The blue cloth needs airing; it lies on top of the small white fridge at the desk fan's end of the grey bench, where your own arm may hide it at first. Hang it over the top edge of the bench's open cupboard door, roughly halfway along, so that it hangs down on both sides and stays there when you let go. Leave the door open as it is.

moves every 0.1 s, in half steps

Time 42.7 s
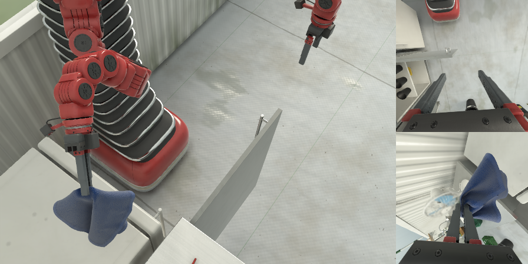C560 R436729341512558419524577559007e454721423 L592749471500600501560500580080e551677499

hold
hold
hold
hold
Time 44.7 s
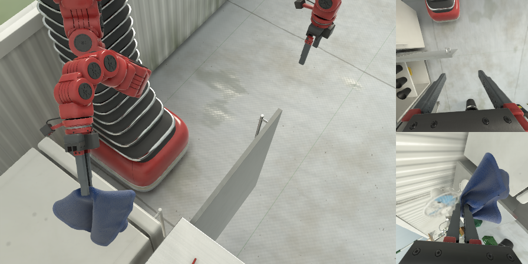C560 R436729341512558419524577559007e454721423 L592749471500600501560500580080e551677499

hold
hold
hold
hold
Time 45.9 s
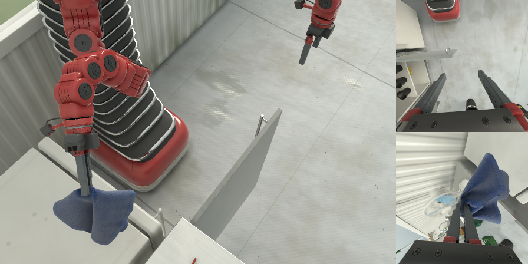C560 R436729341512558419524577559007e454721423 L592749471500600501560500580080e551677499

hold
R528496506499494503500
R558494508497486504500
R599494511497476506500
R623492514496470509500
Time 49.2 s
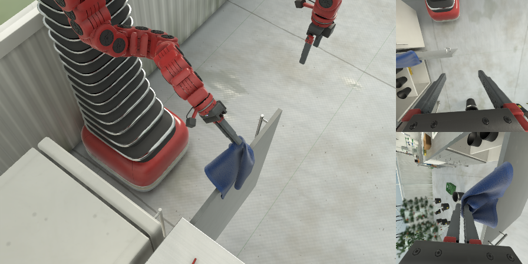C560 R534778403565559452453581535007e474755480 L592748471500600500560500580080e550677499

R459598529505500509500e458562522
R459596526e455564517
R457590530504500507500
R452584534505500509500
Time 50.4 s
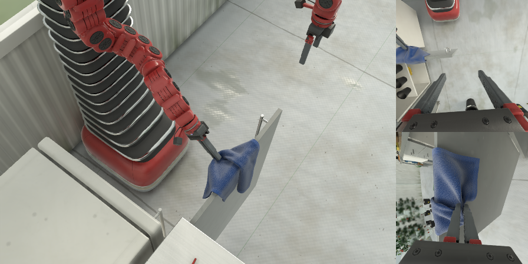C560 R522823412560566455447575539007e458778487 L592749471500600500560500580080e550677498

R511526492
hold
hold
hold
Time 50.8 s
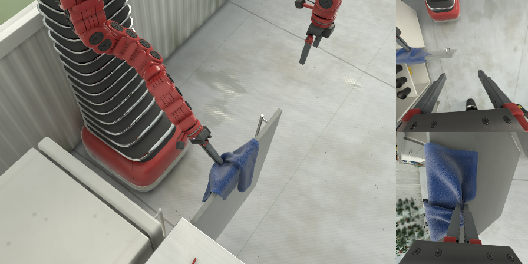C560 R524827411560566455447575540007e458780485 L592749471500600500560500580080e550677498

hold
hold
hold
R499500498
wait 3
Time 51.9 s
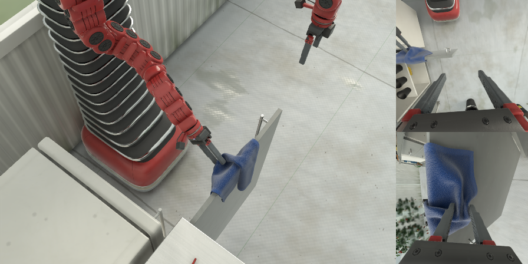C560 R524827410560566455447575539036e458780485 L592749471500600500560500580080e550677498

R496498502500500500509
R485498510
R472496519500500500516
R454492533e477494537
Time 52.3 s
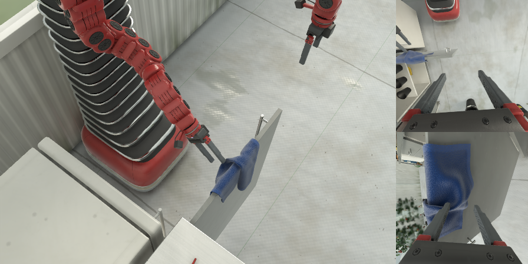C560 R521827412560567456446575539061e457780487 L592749471500600500560500580080e550677498

R441486543501500502514
R433474549504500507500
R434466551508500511507
R440462545509500513500
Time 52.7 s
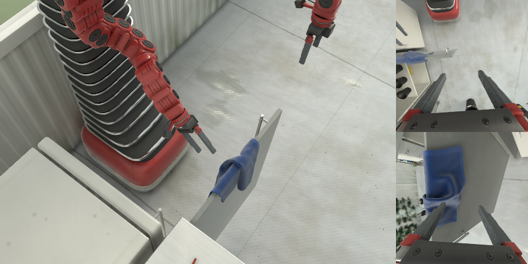C560 R510822420557570457444572541080e452777495 L592749471500600500560500580080e551677498

R451464535508502511500
R468474521506502508500e500478513
Re506486506
hold
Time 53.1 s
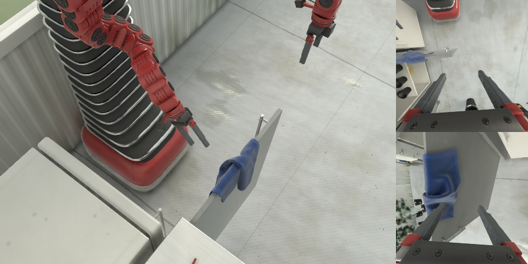C560 R505819424554574460441568544080e450773498 L592748471500600500560500580080e551678499

hold
hold
hold
hold
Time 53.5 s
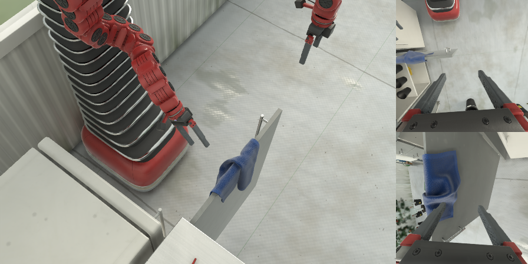C560 R505819424554574460441567544080e450773498 L592749471500600500560500580080e551678498

hold
hold
hold
hold
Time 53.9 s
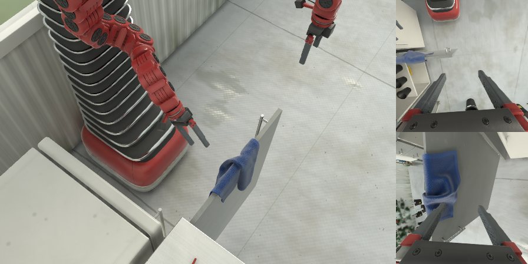C560 R505819424554574460441567544080e450773498 L592749471500600500560500580080e551678498

hold
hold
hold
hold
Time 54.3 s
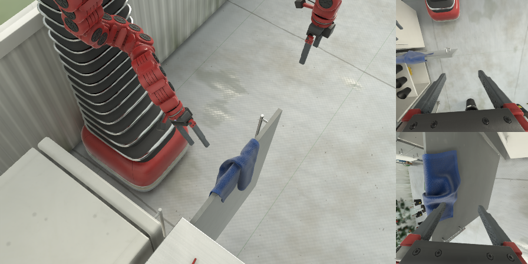C560 R505819424554574460441567544080e450773498 L592749471500600500560500580080e551678498

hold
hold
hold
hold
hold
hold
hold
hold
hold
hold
R498498501
done
